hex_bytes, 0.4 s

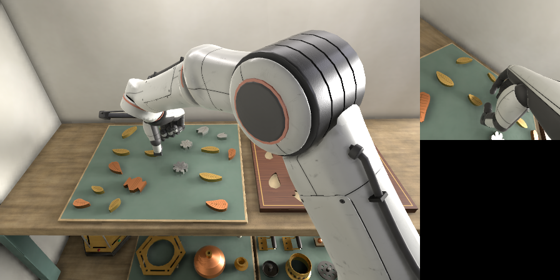R -176 567 647, 0 100 -1, 5 1 100, 15, tips 25 41 155, 24 93 156, 9 62 105, -14 57 94, -31 55 84. Base. Camera 605, -2 65 76, 100 4 0

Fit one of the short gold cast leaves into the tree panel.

99576E8788057E3896E3F800800800800800800800800800800800800800800800800800800
